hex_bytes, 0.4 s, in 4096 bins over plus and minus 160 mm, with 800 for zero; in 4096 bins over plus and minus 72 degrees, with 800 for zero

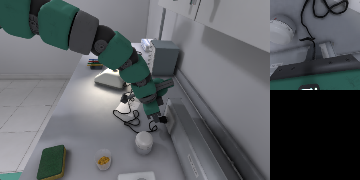R 109 407 358, 39 92 3, -11 1 99, 5. Camera 472, 4 60 80, 100 -6 0

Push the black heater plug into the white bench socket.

7AC7FE825800800800FFF
